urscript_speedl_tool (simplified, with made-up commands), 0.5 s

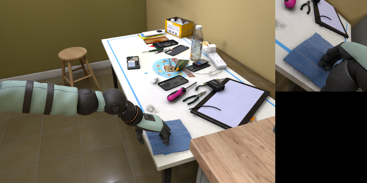R 17 572 529, 2 100 -1, 95 -1 30, 59, tips 15 11 124, 24 86 125, 5 84 125, -14 83 122, -36 84 110. Camera 586, -3 57 82, 100 6 0

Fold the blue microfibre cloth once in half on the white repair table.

speedl(in_tool([0.016, -0.037, 0.003, -0.21, 0.00, 0.10]), a=5)
rq_move(107)
set_thumb([0.000, 0.000, 0.000])
set_index([-0.001, -0.005, 0.001])
set_middle([0.000, -0.003, 0.000])
set_ring([0.000, 0.000, 0.000])
set_little([0.000, 0.000, 0.000])
